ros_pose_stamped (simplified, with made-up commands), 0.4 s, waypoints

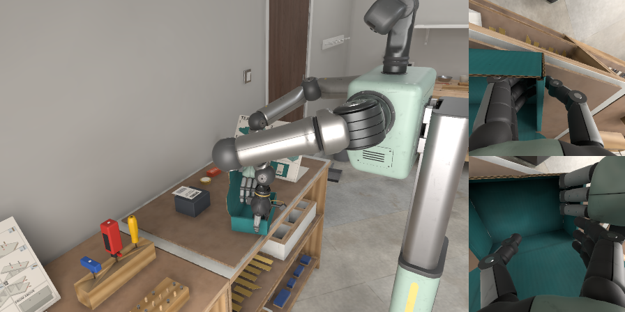R 522 33 940, -8 28 -96, -33 90 29, 87, tips 0 -53 145, 23 51 147, 0 51 147, -23 52 146. L 441 112 863, 9 9 -99, -33 94 6, 5, tips 0 1 144, 23 -22 145, 0 -22 146, -23 -21 145. Base. Camera -132 1039 1654, 54 -74 -40, -82 -57 -3
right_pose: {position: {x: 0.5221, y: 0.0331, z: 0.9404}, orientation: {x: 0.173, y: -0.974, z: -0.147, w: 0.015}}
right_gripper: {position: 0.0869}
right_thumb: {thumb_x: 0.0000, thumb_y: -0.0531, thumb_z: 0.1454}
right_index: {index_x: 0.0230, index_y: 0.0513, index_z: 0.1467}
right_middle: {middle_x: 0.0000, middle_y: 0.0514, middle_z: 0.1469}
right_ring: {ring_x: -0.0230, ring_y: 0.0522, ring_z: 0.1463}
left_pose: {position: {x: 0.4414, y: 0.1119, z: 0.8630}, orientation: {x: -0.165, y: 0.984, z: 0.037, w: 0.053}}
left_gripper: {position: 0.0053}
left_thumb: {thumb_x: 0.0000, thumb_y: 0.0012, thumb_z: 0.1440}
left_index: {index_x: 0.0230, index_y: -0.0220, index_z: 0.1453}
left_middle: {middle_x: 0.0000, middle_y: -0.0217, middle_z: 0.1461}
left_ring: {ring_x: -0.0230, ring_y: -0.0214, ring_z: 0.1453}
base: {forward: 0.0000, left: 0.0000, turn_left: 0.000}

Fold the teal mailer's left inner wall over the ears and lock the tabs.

right_pose: {position: {x: 0.5229, y: 0.0735, z: 0.9193}, orientation: {x: 0.165, y: -0.967, z: -0.191, w: 0.021}}
right_gripper: {position: 0.0877}
right_thumb: {thumb_x: 0.0000, thumb_y: -0.0536, thumb_z: 0.1453}
right_index: {index_x: 0.0230, index_y: 0.0522, index_z: 0.1468}
right_middle: {middle_x: 0.0000, middle_y: 0.0518, middle_z: 0.1469}
right_ring: {ring_x: -0.0230, ring_y: 0.0520, ring_z: 0.1471}
left_pose: {position: {x: 0.4415, y: 0.1117, z: 0.8618}, orientation: {x: -0.165, y: 0.984, z: 0.038, w: 0.054}}
left_gripper: {position: 0.0005}
left_thumb: {thumb_x: 0.0000, thumb_y: -0.0082, thumb_z: 0.1395}
left_index: {index_x: 0.0230, index_y: -0.0165, index_z: 0.1438}
left_middle: {middle_x: 0.0000, middle_y: -0.0147, middle_z: 0.1440}
left_ring: {ring_x: -0.0230, ring_y: -0.0139, ring_z: 0.1427}
